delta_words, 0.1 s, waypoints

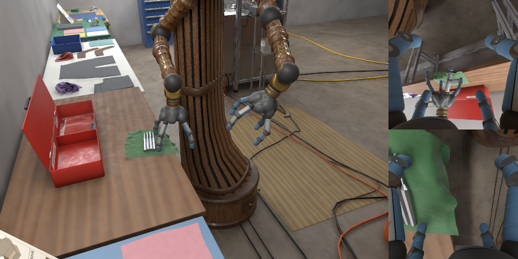R -126 738 1175, -6 100 -1, 84 5 -54, 195, tips 0 -108 179, 108 0 179, 0 108 179, -108 0 178. L 192 616 1058, -51 86 10, 45 37 -81, 160, tips 0 89 179, 90 0 179, 0 -90 179, -90 0 179. Base. Camera 1599, -2 51 86, 100 3 0

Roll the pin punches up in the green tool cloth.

R right 4 down 2 away 4 ccw 2 tipright 1t500500500i500500500m500500500r500500500 L left 1 close 1t500501500i501500499m500500500r500500499 B500500500
